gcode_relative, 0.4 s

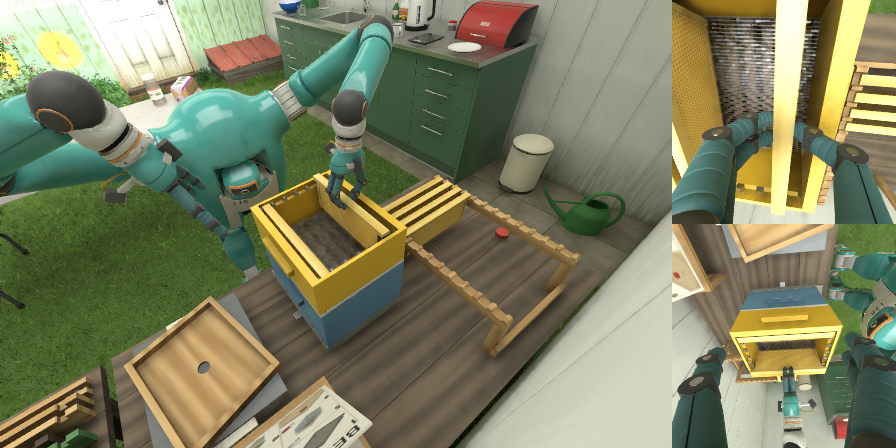R 459 -161 1185, 0 37 -93, -100 2 0, 126, tips 0 -75 146, 12 74 146, -12 74 147. L 461 152 1027, 2 -11 -99, 1 99 -11, 16, tips 0 17 145, 12 -16 146, -12 -16 146. Base. Camera 949 -186 1528, -61 37 -70, 58 81 -8

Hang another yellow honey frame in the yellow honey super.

T2 G91 G1 X-0.4 Y0.4 Z-9.8 A0.0 B0.0 C0.0 S16.6
T2 M100 (thumb) 0.0 30.9 16.1
T2 M100 (index) 0.0 -26.6 12.0
T2 M100 (middle) 0.0 -25.4 10.4
